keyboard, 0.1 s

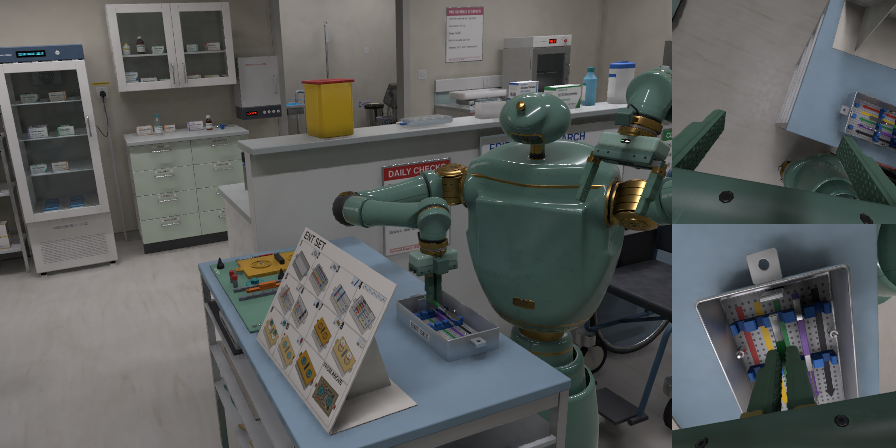R 212 603 1324, 0 100 0, 92 0 39, 7. L 481 290 1016, -39 89 -22, -50 -1 87, 110. Base. Camera 679, -1 29 96, 100 5 0

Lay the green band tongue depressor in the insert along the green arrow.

R> f4 x7
